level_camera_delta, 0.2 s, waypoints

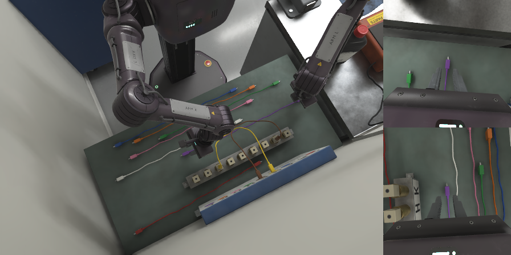R -6 1079 149, -34 93 -16, -44 0 90, 26. L 445 1076 366, 28 95 14, 45 0 -90, 26. Base. Camera 1143, 0 98 22, 100 0 0

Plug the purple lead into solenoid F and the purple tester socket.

R496513498500500500500 L503513501500501500500 B500500500
